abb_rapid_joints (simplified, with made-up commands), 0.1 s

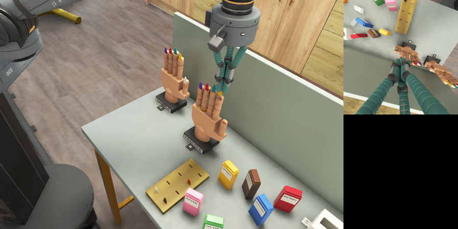R joints 11 -16 55 39 -33 100 -132, 715 7 263, 4 -4 -100, -96 -29 -3, 3. Torso joints 830. Base. Camera 625 -529 682, -5 70 -71, 99 11 4
MoveAbsJ [10.6,-16.1,55.5,39.1,-33.4,100.5,-131.9], v10, fine, tool0;
g_MoveTo 2.5;
Set_torso [829.5];
Set_base [0.0,0.0,0.0];

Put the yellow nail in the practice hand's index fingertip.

MoveAbsJ [10.7,-16.2,55.8,39.1,-33.1,99.9,-131.6], v20, fine, tool0;
g_MoveTo 0.0;
